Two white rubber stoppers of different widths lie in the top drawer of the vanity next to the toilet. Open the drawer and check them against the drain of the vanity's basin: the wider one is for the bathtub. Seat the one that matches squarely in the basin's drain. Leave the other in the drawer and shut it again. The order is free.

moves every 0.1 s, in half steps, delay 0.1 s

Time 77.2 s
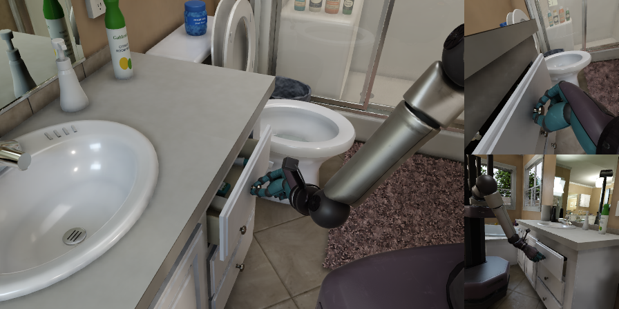C538 R518660420425559530537500593002t516534624i518557625m506544570r490540562l479540556e591556380

Rt502522491m500500497r500500497l500500498
Rt504519493i503484493m500500497r500500497l500500498
R506500498t504521492i503482492m500500497l500501498
R512500495t504525490i504478490m500500497r500501498l500501498
R524500491t505528488i505475488m500500497l500501498
R539500486t506532485i506471485r499501498
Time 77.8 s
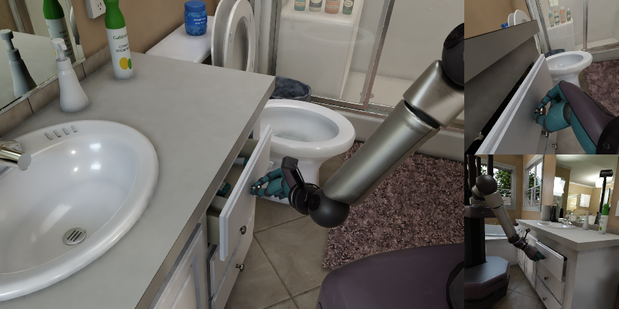C538 R518660420425559530537500593001t515534624i517558624m506544565r491540558l479541552e592556380

R555498479t505535482i506468482m500501498r499501499l500501499
R573498474t506536481i507467481
R590498467r500502499
R606498462i507467481
R616498456
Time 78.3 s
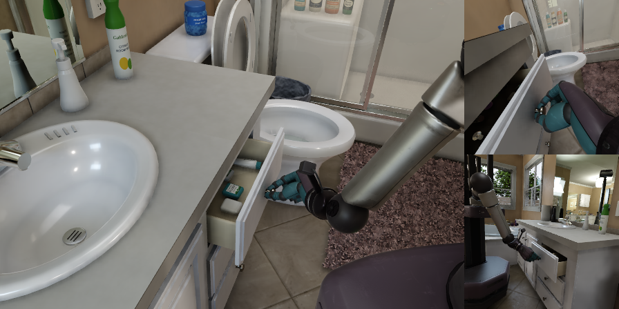C538 R529660416425559530537500593001t515535623i516557624m507545563r490542556l478542551e601554377

R623498454
R625498453
R623500452
R615500454
R600500459
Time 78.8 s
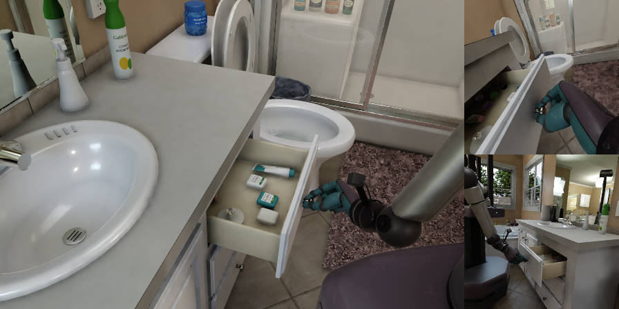C538 R552660408425559530537500593001t515536623i516558624m507545563r490543556l478542551e616551370

R580500466
R558500473
R537500480
hold
hold
